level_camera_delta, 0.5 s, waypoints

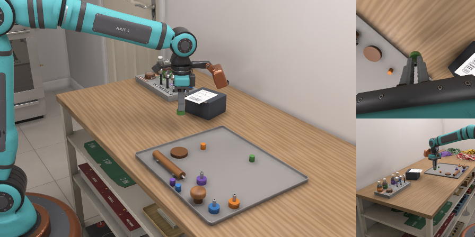R 13 574 1267, 0 100 -1, -3 1 100, 9. Base. Camera 680, 0 44 90, 100 0 0

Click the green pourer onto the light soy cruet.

R479473670501502500492
